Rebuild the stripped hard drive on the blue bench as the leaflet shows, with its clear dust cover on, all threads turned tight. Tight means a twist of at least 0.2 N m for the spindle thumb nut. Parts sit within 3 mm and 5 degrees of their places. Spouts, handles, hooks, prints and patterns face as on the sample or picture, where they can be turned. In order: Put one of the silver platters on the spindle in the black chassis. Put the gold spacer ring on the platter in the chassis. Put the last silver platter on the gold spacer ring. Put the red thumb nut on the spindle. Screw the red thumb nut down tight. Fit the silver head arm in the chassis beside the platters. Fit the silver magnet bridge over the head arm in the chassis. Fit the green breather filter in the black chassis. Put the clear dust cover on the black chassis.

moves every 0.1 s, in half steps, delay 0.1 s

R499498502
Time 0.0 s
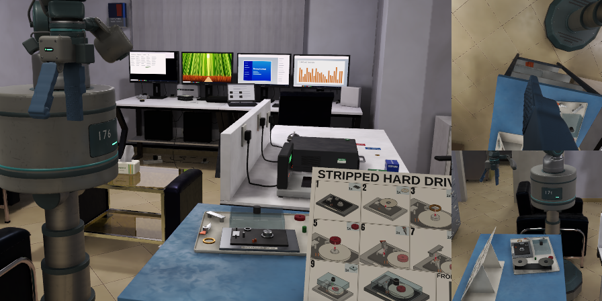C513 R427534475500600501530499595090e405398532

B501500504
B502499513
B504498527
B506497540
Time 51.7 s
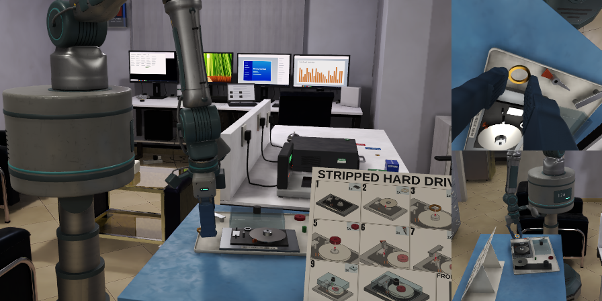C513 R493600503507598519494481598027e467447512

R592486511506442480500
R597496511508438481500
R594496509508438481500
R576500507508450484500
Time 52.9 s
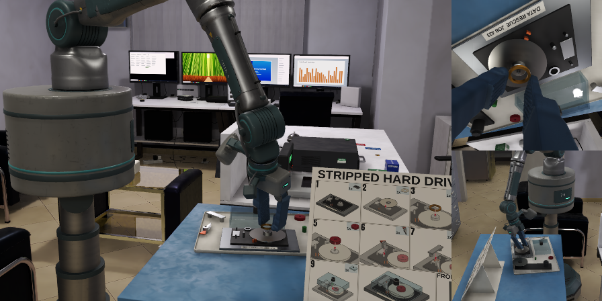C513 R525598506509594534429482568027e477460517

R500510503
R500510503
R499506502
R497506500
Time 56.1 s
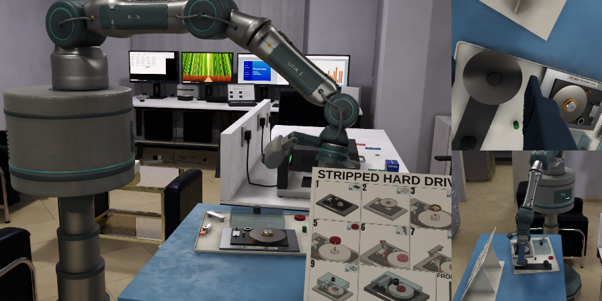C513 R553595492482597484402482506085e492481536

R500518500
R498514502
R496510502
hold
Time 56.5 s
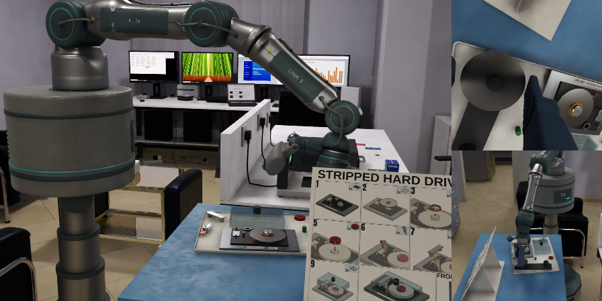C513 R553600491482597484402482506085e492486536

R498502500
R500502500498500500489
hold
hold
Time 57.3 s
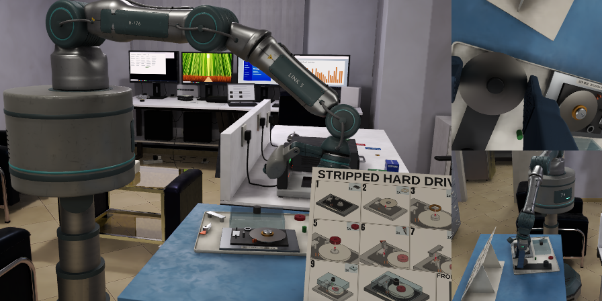C513 R554601491482597483402482506079e492488536

hold
hold
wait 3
R496494502
hold
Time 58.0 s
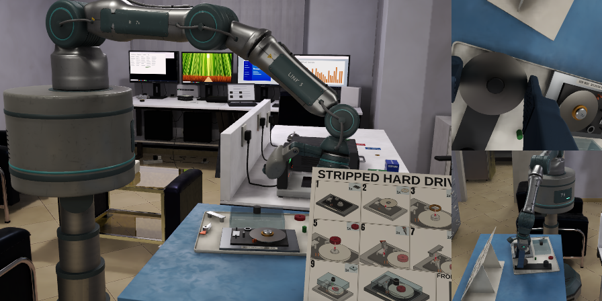C513 R554601491482597483402483506079e492487536

hold
hold
R496492500
R496484500
R496476500
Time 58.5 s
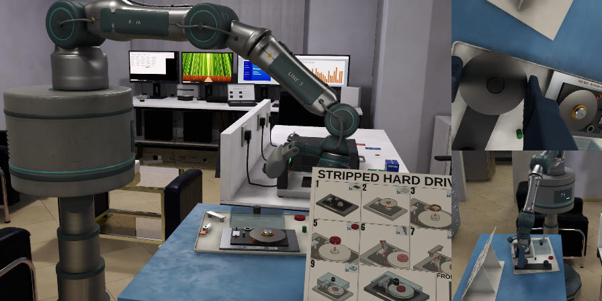C513 R554600491482597483402483506079e492486536

R494470503
R479462509500504500500
R456460515500512502500
R423468524502520502500
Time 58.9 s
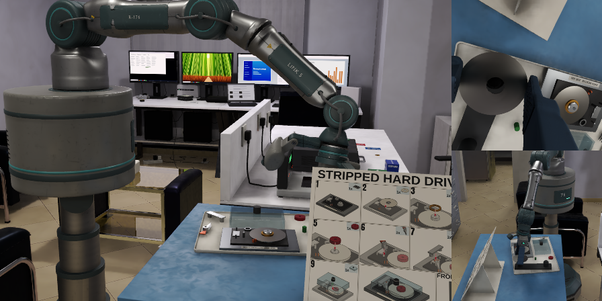C513 R552595492482597483402483507079e492479536

R396482531502526500500
R381494537502530500500
R382504539502532501500
R399522532503526503500
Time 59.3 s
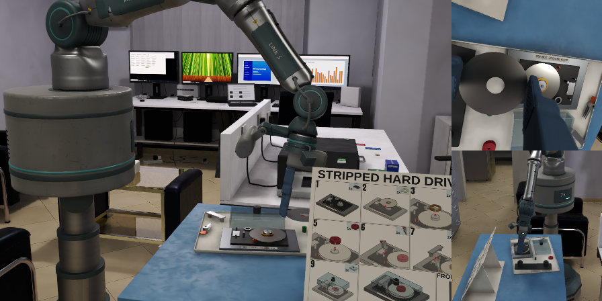C513 R532591498480597487405484525079e488458535

R426536525501520504500
R458536514501512502500
R483526506
hold
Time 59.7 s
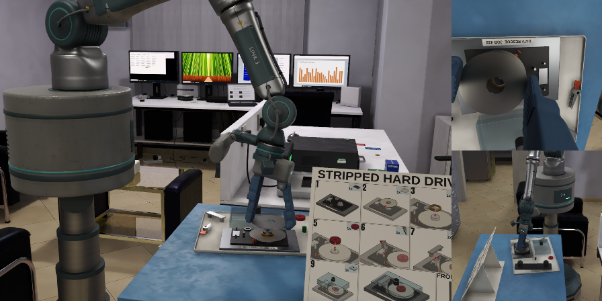C513 R516598503477597491410482539079e486455533

R496502502
R498496501
hold
hold
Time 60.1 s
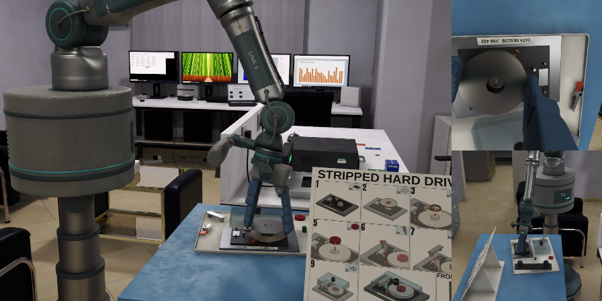C513 R516600503477597491410482539079e486457533

hold
hold
R500498500
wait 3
R496498500498500501500
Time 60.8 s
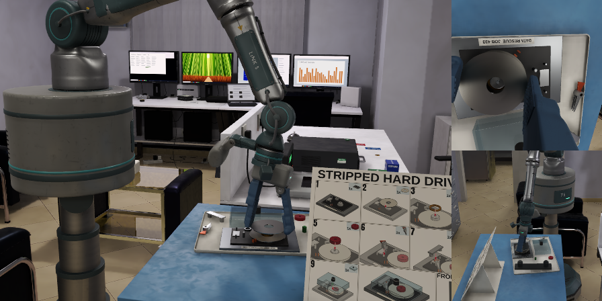C513 R516600503477597491410482539079e486457533

R494502496495500503500
R495504498
R496504502
R496504502
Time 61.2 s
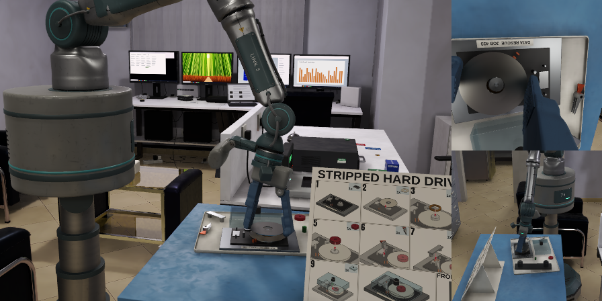C513 R516601503476596489410482540079e487458533

R496504502
R498504501
R498504501
hold
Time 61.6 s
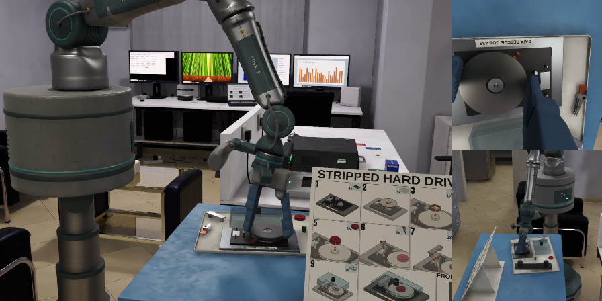C513 R516602503476596489410482540079e487459533

hold
hold
hold
R498496501500500500510
R498496501500500500507
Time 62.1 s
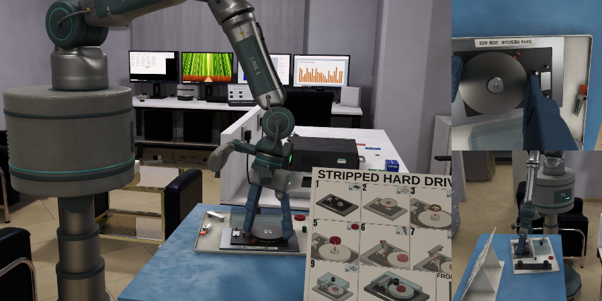C513 R515603503476596489410482540079e487460533

hold
hold
hold
R496494502
R495490503
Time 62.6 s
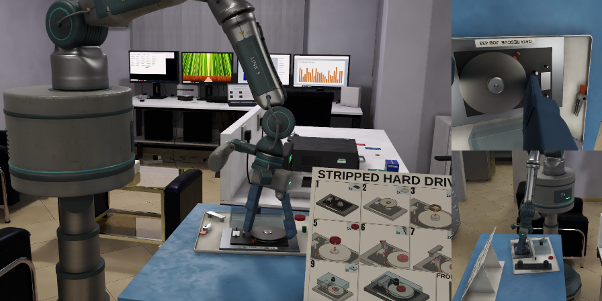C513 R516603503476596489410482540086e487460533

R495478503
R496470502
R498476501
hold
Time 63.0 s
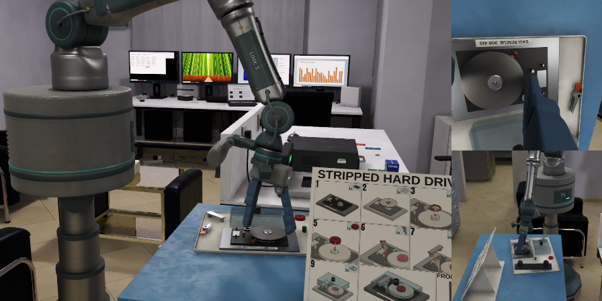C513 R515598503476596489410482540086e486455533

hold
hold
R499480503500500500460
R504466507500498500460
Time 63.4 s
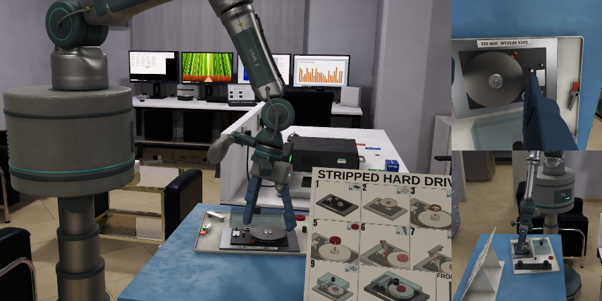C513 R515598503476596489410482540086e486456533

R520468526499492498460
R537480546501484497500
R555490565501478497466
R567494575501474497500
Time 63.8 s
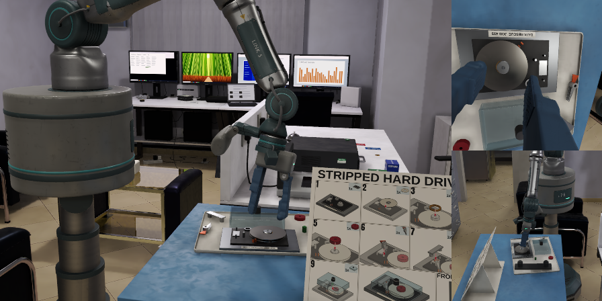C513 R520593508477597488408482534046e487451538

R571498580500472496500
R572500580501472496500
R570508577501474496500
R564518573501476496500
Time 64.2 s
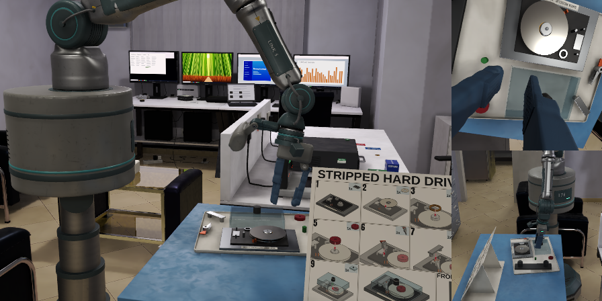C513 R535593524482597484402484515033e493454551

R547532554501482496500
R528542533502488498500
R511536515
R500522504
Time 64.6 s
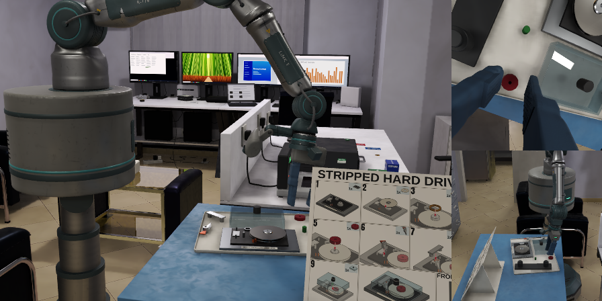C513 R546600536486597483401486501033e497462559

R498508500
R496500500500500498500
R498498502
hold
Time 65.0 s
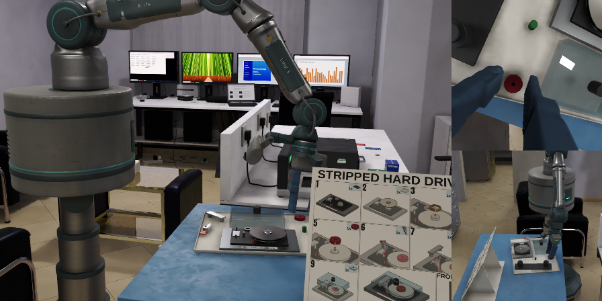C513 R546603537486598483401486500033e498465559

hold
hold
R498504500
R498512500
R498516500
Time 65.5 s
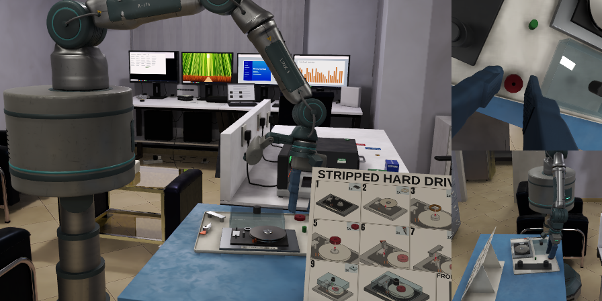C513 R546604537487598483401486500033e498466559

R498514500
R498510500
R500504500
hold
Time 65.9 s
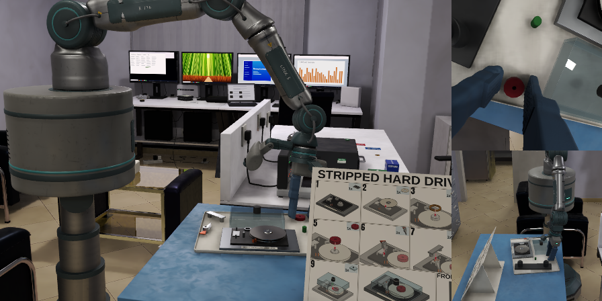C513 R547607537486598483401486500033e498469559

hold
R498498502500500500489
hold
hold
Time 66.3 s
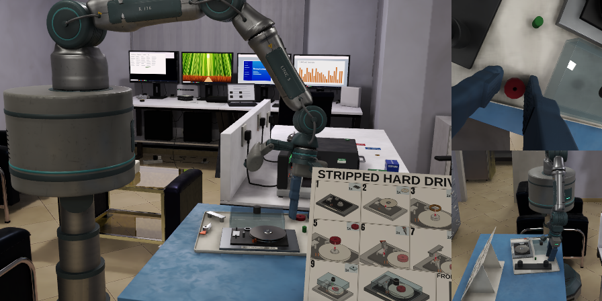C513 R547608536486598483401486500033e498470559

hold
hold
R498496500500500500492
hold
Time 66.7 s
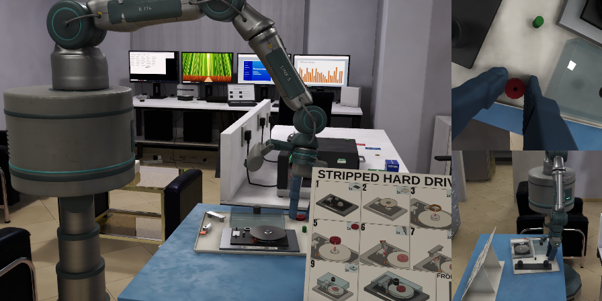C513 R547608537486598483401486500027e498470559

hold
hold
R496476502
R494452498
R485432481500496498500
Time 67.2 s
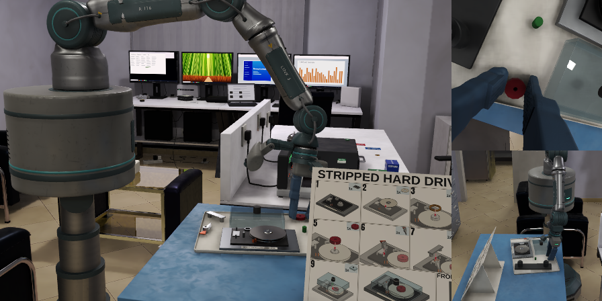C513 R547606536486598483401486500027e498468559

R472430457500490500500
R456448429500486502500
R442474410500482502500
R434492400500480500500
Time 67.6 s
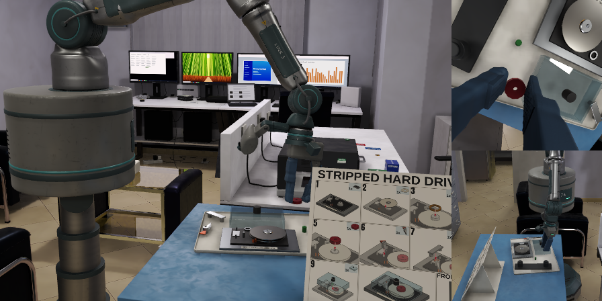C513 R542593528488598482401487493027e494455554

R436494400498480500500
R439498405498480502500
R445500416498482502500
R460510442498488500500
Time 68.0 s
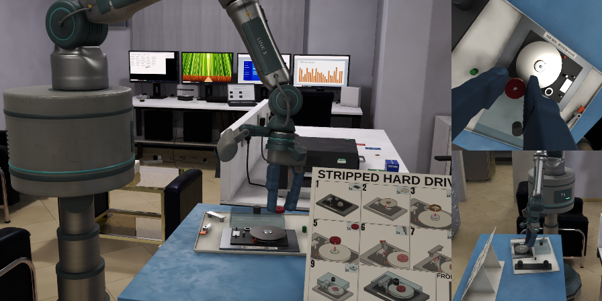C513 R527593504491598481404486477027e486450537

R478520471498494500500
R490522491
R497518497
R498508500
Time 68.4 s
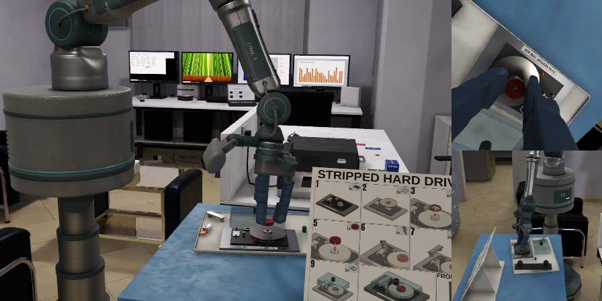C513 R523597498492598480405486473027e485452534

hold
hold
hold
R498504501
R498508501500500498500
